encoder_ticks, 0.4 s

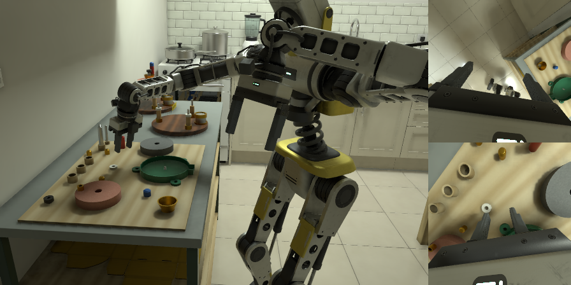R joints 64 43 -67 79 -124 92 92, 540 -320 84, 12 -22 -97, -87 -49 1, 43. L joints 130 67 -107 123 97 -91 -114, 396 280 311, 30 6 -95, 21 -98 0, 110. Torso joints 445. Base. Camera 776 880 575, -41 -83 -37, -90 44 2
2782,2537,1285,2950,641,3098,3099,43,3524,2813,831,3447,3149,1008,749,110,445,0,0,2048

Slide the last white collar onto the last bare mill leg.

2797,2441,1268,2819,613,3061,3071,43,3524,2813,831,3447,3149,1008,749,110,445,0,0,2048
